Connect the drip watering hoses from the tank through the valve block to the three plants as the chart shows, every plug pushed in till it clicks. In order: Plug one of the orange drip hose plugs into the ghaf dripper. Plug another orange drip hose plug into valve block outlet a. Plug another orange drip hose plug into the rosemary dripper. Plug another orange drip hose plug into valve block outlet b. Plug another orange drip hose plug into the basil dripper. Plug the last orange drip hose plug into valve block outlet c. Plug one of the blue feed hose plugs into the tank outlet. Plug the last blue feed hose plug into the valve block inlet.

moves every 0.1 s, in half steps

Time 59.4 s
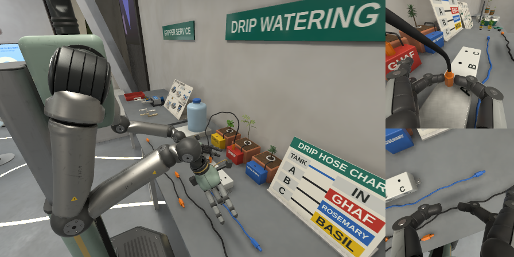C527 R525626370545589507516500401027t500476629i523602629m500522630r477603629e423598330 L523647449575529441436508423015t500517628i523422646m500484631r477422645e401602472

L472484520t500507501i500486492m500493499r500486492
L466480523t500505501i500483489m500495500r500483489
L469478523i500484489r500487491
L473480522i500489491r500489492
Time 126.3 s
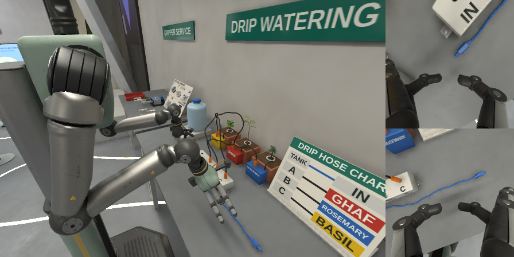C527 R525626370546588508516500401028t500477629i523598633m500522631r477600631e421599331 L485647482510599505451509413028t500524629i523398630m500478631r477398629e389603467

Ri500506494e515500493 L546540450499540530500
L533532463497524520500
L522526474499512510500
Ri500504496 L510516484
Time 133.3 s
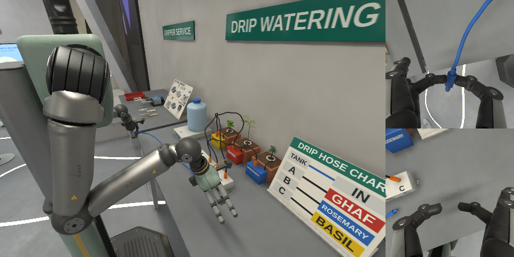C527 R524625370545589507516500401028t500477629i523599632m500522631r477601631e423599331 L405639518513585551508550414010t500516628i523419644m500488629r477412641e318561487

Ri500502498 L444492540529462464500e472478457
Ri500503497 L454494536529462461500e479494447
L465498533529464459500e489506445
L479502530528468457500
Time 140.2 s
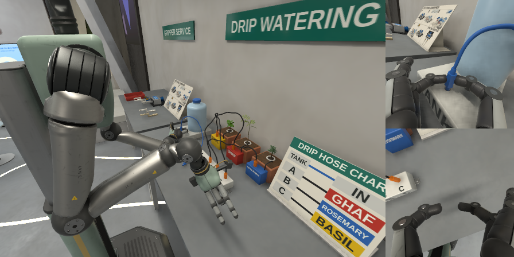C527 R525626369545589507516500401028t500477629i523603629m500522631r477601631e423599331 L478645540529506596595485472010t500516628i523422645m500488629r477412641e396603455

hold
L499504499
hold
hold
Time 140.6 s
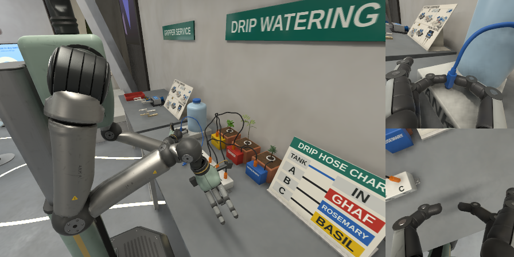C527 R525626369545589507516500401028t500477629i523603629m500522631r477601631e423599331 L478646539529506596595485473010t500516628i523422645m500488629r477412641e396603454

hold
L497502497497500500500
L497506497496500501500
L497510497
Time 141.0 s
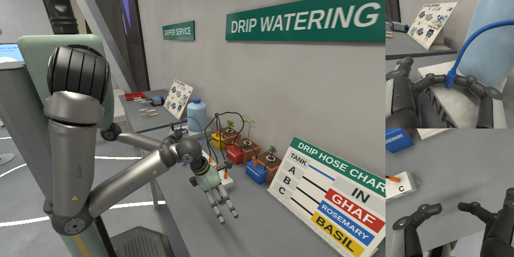C527 R525626369545589507516500401028t500477629i523603629m500522631r477601631e423599331 L478646539529508595595485473010t500516628i523422645m500488630r477412641e396603454

L496514499
L497520500
L499522499
L499516499
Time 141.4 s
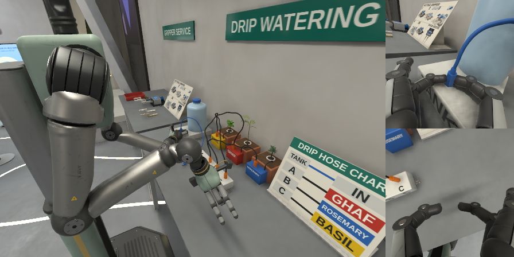C527 R525626369545589508516500401028t500477629i523603629m500522631r477601631e423599331 L478648539528508596595485473010t500516628i523422645m500488630r477412641e398603454

hold
L497510500
L497506500
hold
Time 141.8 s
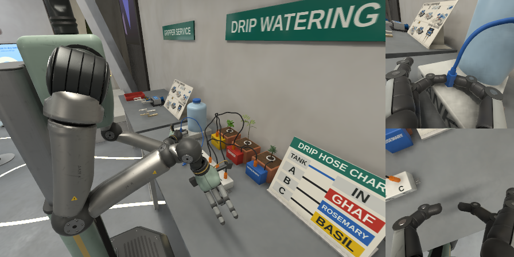C527 R525626369545589507516500401028t500477629i523603629m500522631r477601631e423599331 L478648539529508595595485473010t500516628i523422645m500488630r477412641e397603454

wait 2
L499504499t500493496m500510495
L499502499t500500499m500501500
L499500499t500501500m500500501
L499498499m500500499
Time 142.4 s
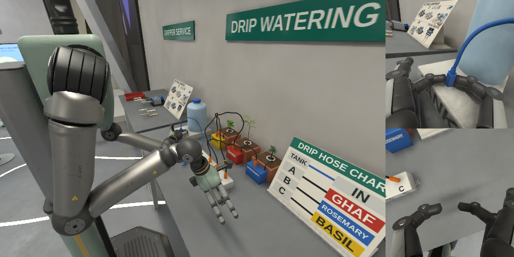C527 R525626369545589507516500401028t500477629i523603629m500522631r477601631e423599331 L478648539529509595595485473013t500517628i523422645m500487631r477412641e397603454

L499494499t500501500m500500499
L499492499t500501500
L496492490t500505500i500498499m500496500r500499499
L493490479t500509502i500487493m500492500r500492494e487500496
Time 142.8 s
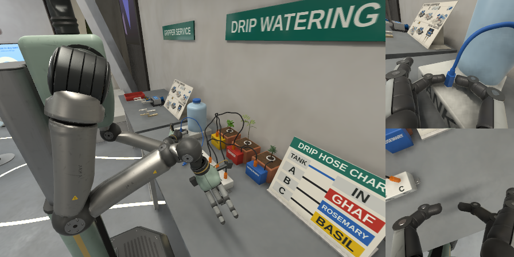C527 R525625369545589507516500401028t500477629i523603629m500522631r477601631e423599331 L478647538529509595595485473018t500520628i523421645m500484630r477412641e396603453

L490484468t500506501i500483490m500491500r500489492
L487480462t500502500i500484490m500495500r500490492
L487478462i500487491m500499500r500492494
L488480469i500491493r500495495
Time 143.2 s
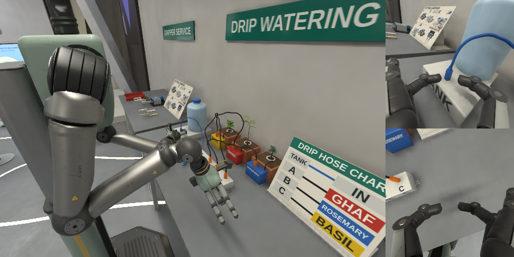C527 R525626369545589507516500401028t500477629i523603629m500522631r477601631e423599331 L476643530529509595595485473028t500524628i523401633m500478630r477400632e391603450

L493484476r500496497
L493490485t500500501
L494494492i500498498
Li500499499
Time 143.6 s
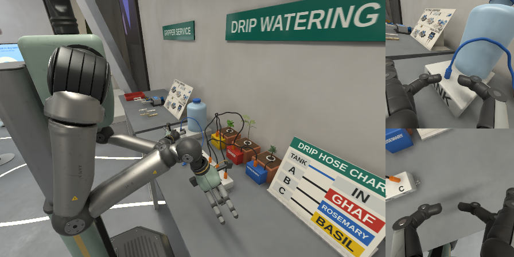C527 R525626369545589507516500401028t500477629i523603629m500522631r477601631e423599331 L475641527529508595595485473028t500524629i523398630m500478630r477397629e389603448

hold
hold
L493492482497502500500
L487482459494506500500
L484476437482518502500
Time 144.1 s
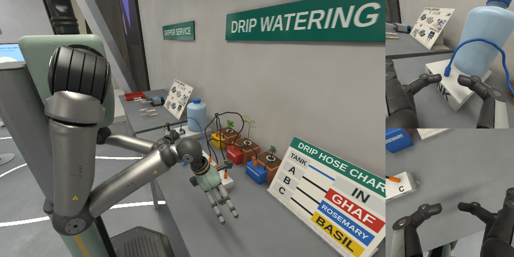C527 R525626369545589507516500401028t500477629i523603629m500522631r477601631e423599331 L474639523531511595594485471028t500524629i523398629m500478630r477398629e385602446

L486474425466532503500e387486502
L492474422458540506500e383480517
L500478422452544509500e399476527
L509484428449544509500e423480534
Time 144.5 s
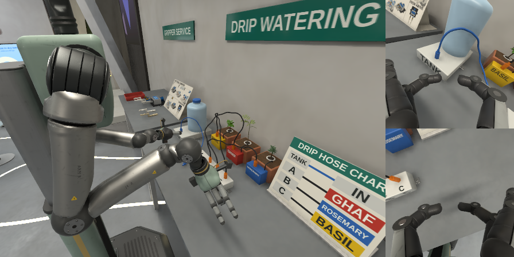C527 R524625369545589507516500401028t500477629i523603629m500522631r477601631e423599331 L473635505553539576585477452028t500524629i523398629m500478630r477398629e361598448

L516488432448542511500e443484545
L519492432445540516500e467490554
L517496436445536519500
L518502447454526522500
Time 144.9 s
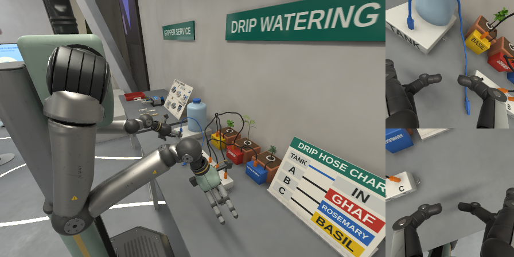C527 R525626369545589507516500401028t500477629i523603629m500522631r477601631e423599331 L477634489563568536572464441028t500524629i523398629m500478630r477398629e353596458

L515506459464518523500e534514491
L518506462466514526500e563520430
L520514450468510539500e598526436
L527524437470506551500e627530487
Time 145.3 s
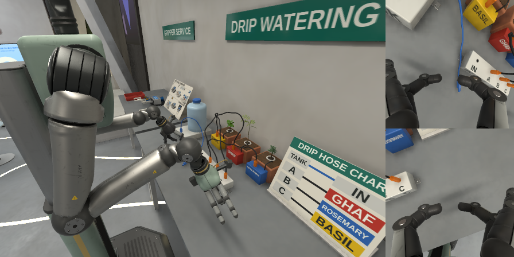C527 R525625369545589507516500401028t500477629i523603629m500522631r477601631e423599331 L480636479548587511574466443028t500524629i523398629m500478630r477398629e365600452

L536536426473504560500e638526542
L532548433483500564500e639514555
L526552439489498554500e618502531
L520554450496498538500e586496509
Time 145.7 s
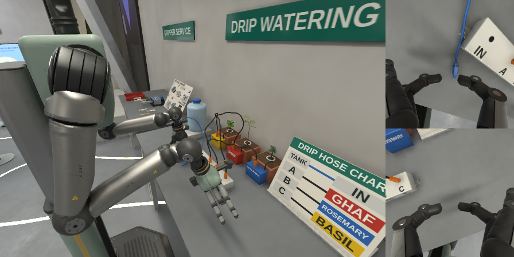C527 R525626369545589507516500401028t500477629i523603629m500522631r477601631e423599331 L486646464507600498584493446028t500524629i523398629m500478630r477398629e392603460

L511546463499500521500
L504534476
L501518490
hold
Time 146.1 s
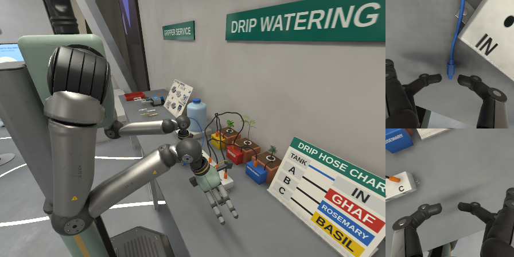C527 R525626369545589507516500401028t500477629i523603629m500522631r477601631e423599331 L487654458498600498584501446028t500524629i523398629m500478630r477398629e398603459

hold
hold
hold
L499502501500498500500
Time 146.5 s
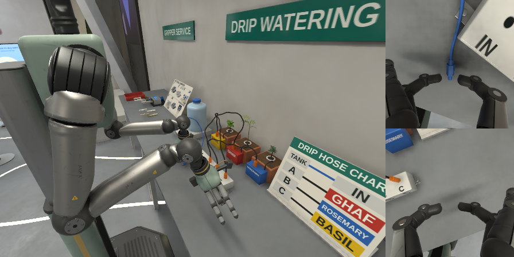C527 R525626369545589507516500401028t500477629i523603629m500522631r477601631e423599331 L487654458498600497584500446028t500524629i523398629m500478630r477398629e399603459

L501506504500496500500
L503508506500496500500
L503508506500496500500
L501508504
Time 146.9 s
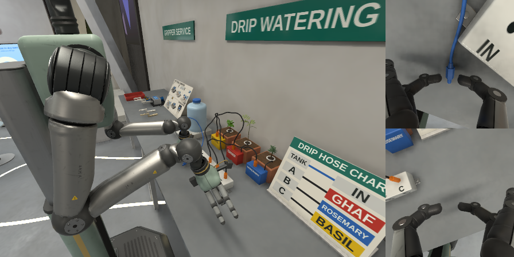C527 R525626369545589507516500401028t500477629i523603629m500522631r477601631e423599331 L488656459498600497585500448028t500524629i523398629m500478630r477398629e399603459

L500510503
L500510503
L500508503
L500508503
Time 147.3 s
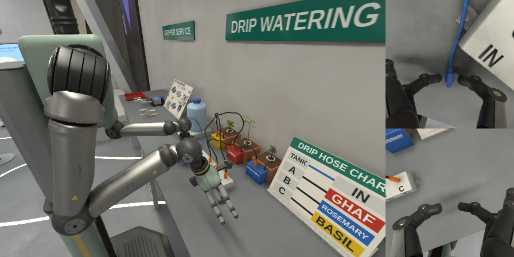C527 R525626369545589507516500401028t500477629i523603629m500522631r477601631e423599331 L489658460498600497586500448028t500524629i523398629m500478630r477398629e400603459

L500510503
L499508501
L499506501
L497506500
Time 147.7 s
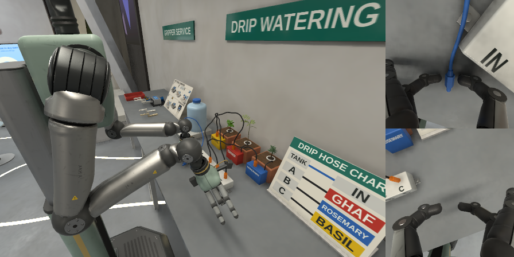C527 R525626369545589507516500401028t500477629i523603629m500522631r477601631e423599331 L489660460498600497586501448028t500524629i523398629m500478630r477398629e400603459

L497506500
hold
L497498500
hold
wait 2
